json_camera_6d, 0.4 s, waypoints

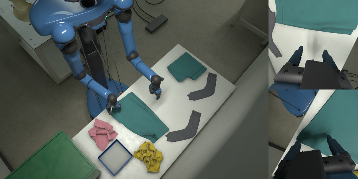R -175 167 1740, -3 44 90, 100 1 3, 92. L 167 45 1653, 4 51 86, -63 -65 42, 70. Base. Camera 2513, 3 -43 -90
{"right": {"position": [-0.175, 0.167, 1.740], "rotation": [-0.008, -0.900, 0.435, 1.000, 0.006, 0.031], "gripper": 0.092}, "left": {"position": [0.167, 0.045, 1.653], "rotation": [-0.774, 0.561, -0.295, -0.632, -0.654, 0.416], "gripper": 0.070}, "base": [0.000, 0.000, 0.000]}

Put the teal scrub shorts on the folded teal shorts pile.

{"right": {"position": [-0.159, 0.173, 1.719], "rotation": [0.154, -0.887, 0.435, 0.988, 0.152, -0.040], "gripper": 0.070}, "left": {"position": [0.154, 0.069, 1.673], "rotation": [-0.773, 0.560, -0.299, -0.634, -0.665, 0.395], "gripper": 0.070}, "base": [0.000, 0.000, 0.000]}
